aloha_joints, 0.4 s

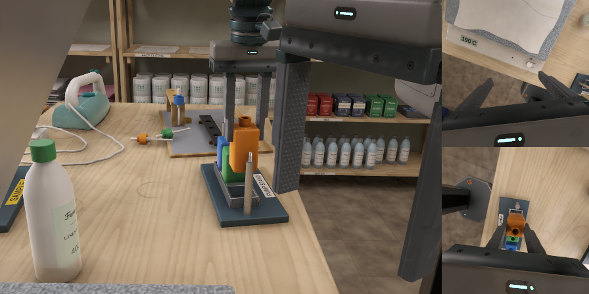R joints 103 -3 -98 94 -78 81 -5, 492 152 1018, 0 -1 -100, 98 18 0, 45. L joints 109 86 -88 104 96 -109 49, 444 598 1110, 0 0 -100, 50 -86 0, 128. Torso joints 721. Base. Camera 545 895 1278, -1 -93 -36, -100 0 3
[1.896, 1.502, -1.543, 1.808, 1.675, -1.905, 0.851, 1.00, 1.791, -0.052, -1.706, 1.644, -1.362, 1.416, -0.089, 0.35, 0.721, 0.000, 0.000, 0.000]

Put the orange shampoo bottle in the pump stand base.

[1.896, 1.503, -1.543, 1.808, 1.675, -1.905, 0.850, 1.00, 1.738, -0.057, -1.751, 1.655, -1.421, 1.372, -0.072, 0.32, 0.721, 0.000, 0.000, 0.000]
